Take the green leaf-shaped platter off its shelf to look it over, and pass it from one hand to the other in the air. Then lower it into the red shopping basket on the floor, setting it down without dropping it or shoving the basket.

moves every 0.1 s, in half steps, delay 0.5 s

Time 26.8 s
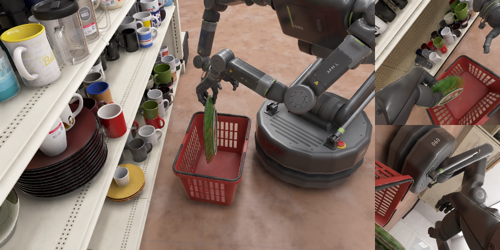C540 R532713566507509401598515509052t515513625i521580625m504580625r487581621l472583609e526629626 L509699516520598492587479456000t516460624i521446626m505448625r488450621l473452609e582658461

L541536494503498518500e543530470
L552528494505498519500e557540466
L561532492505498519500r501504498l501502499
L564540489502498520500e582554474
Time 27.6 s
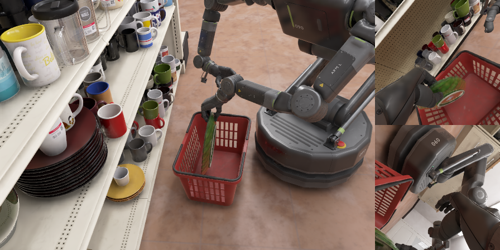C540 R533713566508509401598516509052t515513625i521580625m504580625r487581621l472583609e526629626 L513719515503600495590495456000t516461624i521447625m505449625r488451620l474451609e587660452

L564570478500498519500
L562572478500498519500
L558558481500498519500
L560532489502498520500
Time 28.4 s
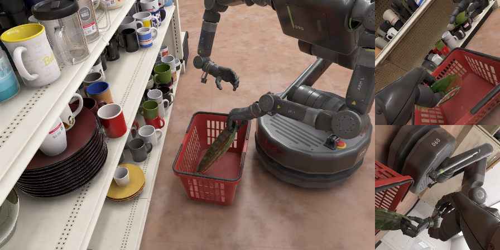C540 R532713566507509401598515509052t515513625i521580625m504580625r487581621l472583609e526630626 L537734512474596500587524458000t519462624i521447626m506450623r488453619l473452609e626677446

L520508498
hold
hold
L501498498t502461478i498523488m499509495l500501500
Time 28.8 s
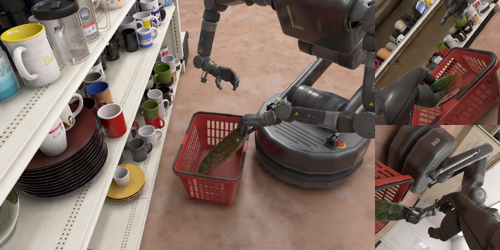C540 R532713566508509401598515509052t515513625i521580625m504580625r487581621l472583609e526630626 L548739510461592501583536458000t519462624i521447626m506450623r488453619l473452609e645679452

L501500498t500480492i499512495m500504498
Lt500501500i501500500m501500500l500499500
L502498501i500499500m501498500r500499500l500498500
L502494501t500500499i500498500m501498500r500498500l500497500
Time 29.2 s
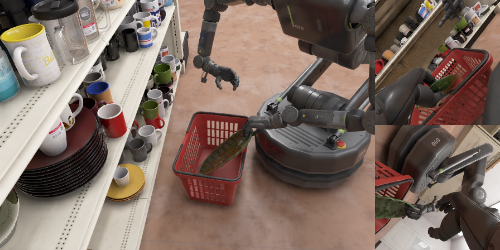C540 R532713566507509401598515509052t515513625i521580625m504580625r487581621l472583609e526630626 L550741510458591502582539459000t519462624i521447626m506450623r488453619l473452609e650679455

L504494500t500500499i499498500m500497500r500497500l500497500
L503494499t500502499i500497499m501496500r500496500l500496500
L503496499t498508500i500490500m500490501r499487501l499488500
L503494499t497513501i500486500m499485502r499482502l499484501
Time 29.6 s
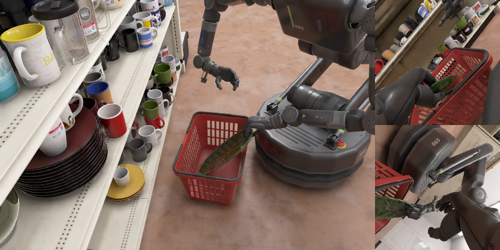C540 R532713566507509401598515509052t515513625i521580625m504580625r487581621l472583609e526630626 L550741510458591502582539459001t519464624i522446626m505450624r488453619l473452609e650679455

L507490500t497515501i500482500m499484502r500479502l499479501
L510482499t498513501i500485500m499484501l500485501
L515474497t498508500i500491500r500489500l501488499
L520466498i500497500m499494500
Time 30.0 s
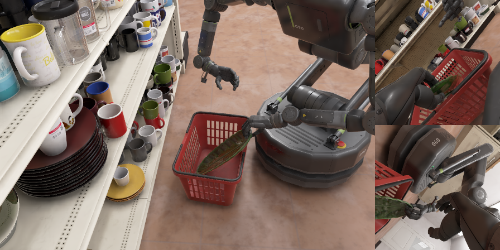C540 R532713566507509401598515509052t515513625i521580625m504580625r487581621l472583609e526630626 L551740510458591501583538459007t519466623i521443625m506445623r488448619l473447609e650679454

L524456498r500497500
L524448498e507486465
L523434497l500499500e505484461
L522426499
